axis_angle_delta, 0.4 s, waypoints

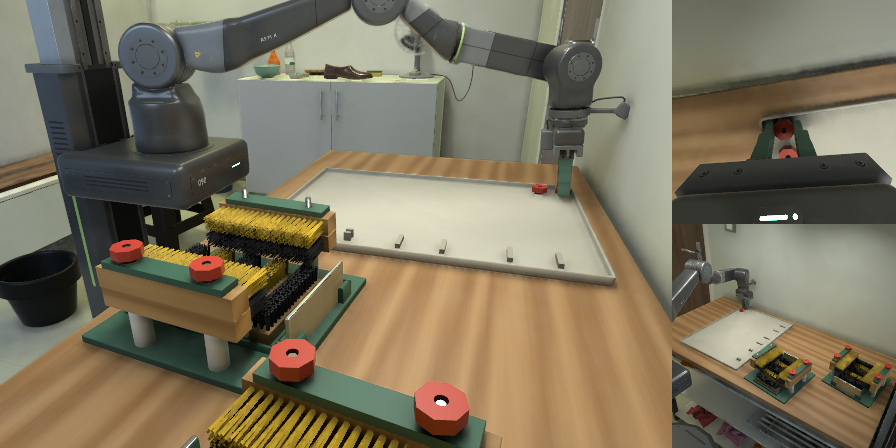R 836 151 21, 10 -1 -100, -5 -100 0, 27. Base. Camera 693 -799 301, -30 88 -38, 95 32 -1

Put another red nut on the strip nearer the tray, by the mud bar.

position: -0.7 -1.0 3.6; rotation: -0.02 0.00 1.00 1.5; gripper: 1.5
